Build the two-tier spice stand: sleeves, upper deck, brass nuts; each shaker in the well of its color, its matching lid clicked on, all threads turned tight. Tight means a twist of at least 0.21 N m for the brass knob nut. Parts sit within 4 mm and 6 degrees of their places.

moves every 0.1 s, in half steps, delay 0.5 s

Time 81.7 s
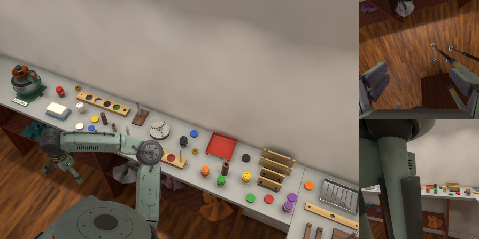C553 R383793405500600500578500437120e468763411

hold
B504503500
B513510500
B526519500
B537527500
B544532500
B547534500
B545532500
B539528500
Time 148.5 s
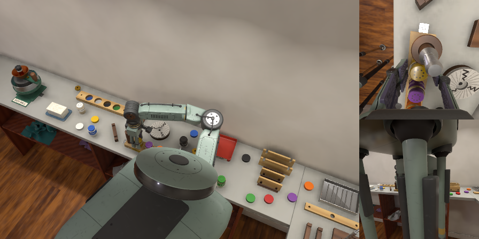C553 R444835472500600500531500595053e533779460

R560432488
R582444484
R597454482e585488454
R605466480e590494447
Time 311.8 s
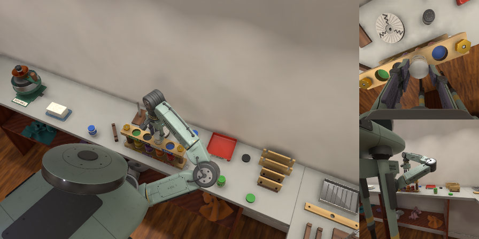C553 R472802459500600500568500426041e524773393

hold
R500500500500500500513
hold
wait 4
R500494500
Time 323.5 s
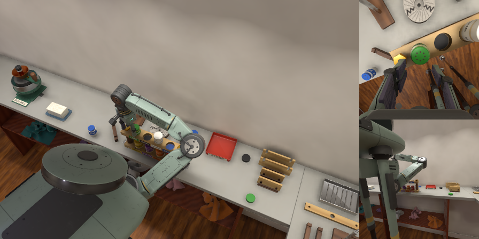C553 R436803466500600500567500426056e511766421

R411540560507500495500
R413540563506500497500
R413544563505500498500
R416544562
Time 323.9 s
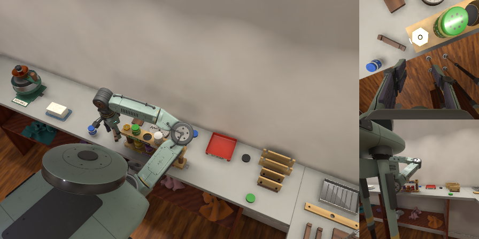C553 R414810470502600502567499426062e494768444

R421546556e422520538
R440542546e441518528
R462532530
R485516515
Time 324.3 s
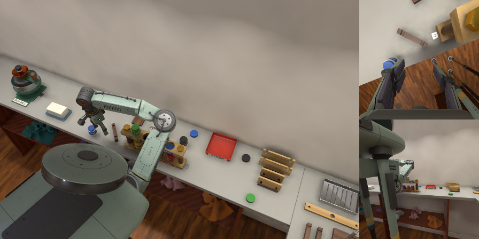C553 R397817480506600504567499426062e480769454

hold
hold
hold
R502516501
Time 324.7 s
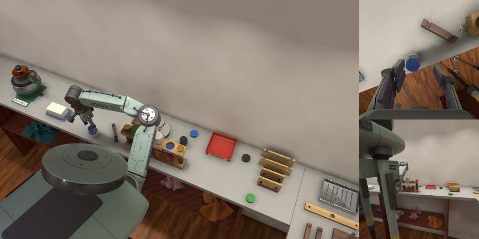C553 R381826491507600505567499426062e463773462

R502530501
R502536501
R500532500500500500482
R500520500
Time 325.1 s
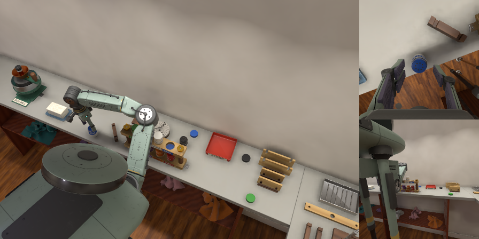C553 R379828493506600506567500426062e462774463

R500510500
hold
hold
R500500500500500500493
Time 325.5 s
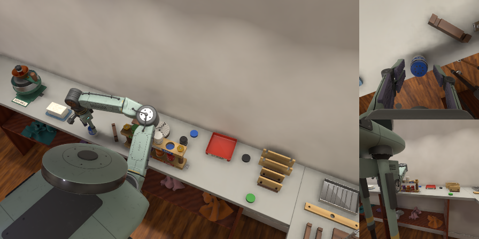C553 R379833493506600506567500426062e462776464

hold
hold
hold
R500500500500500500494
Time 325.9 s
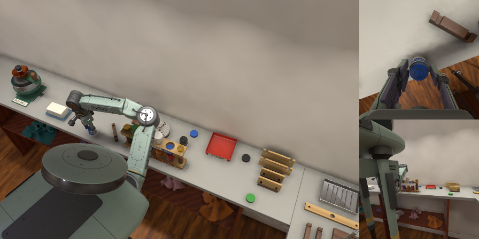C553 R379836493506600506567500426044e462778465

hold
hold
R514476491500504500500
R529452479500508500500e527466478
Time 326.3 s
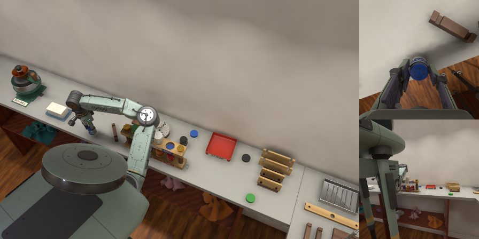C553 R379836493506600506567500426041e462778465

R551440463500514500500e547476475
R566440451500520500500e562494476
R578444446498524499500
R579450444498526499500
